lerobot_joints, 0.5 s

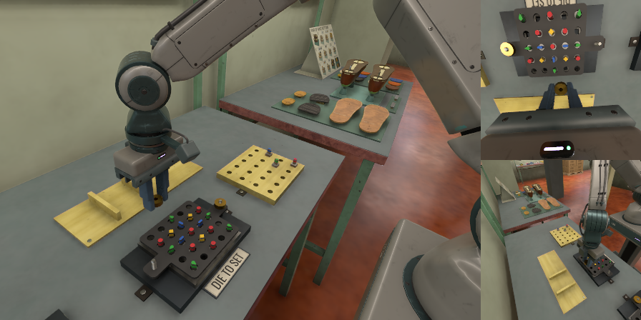R joints 21 48 52 106 -49 52 -133, 544 140 95, 1 0 -100, -12 99 0, 23. Torso joints 546. Base. Camera 208 360 448, 48 -69 -55, -78 -62 9
{"j1.pos": 21.1, "j2.pos": 47.7, "j3.pos": 52.1, "j4.pos": 105.5, "j5.pos": -48.7, "j6.pos": 51.5, "j7.pos": -132.6, "grip.pos": 21, "t1.pos": 545.7, "forward.pos": 0.0, "left.pos": 0.0, "turn_left.pos": 0.0}

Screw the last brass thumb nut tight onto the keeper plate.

{"j1.pos": 18.1, "j2.pos": 48.5, "j3.pos": 59.6, "j4.pos": 114.7, "j5.pos": -55.3, "j6.pos": 51.4, "j7.pos": -153.6, "grip.pos": 0, "t1.pos": 545.7, "forward.pos": -0.1, "left.pos": 0.0, "turn_left.pos": 0.0}
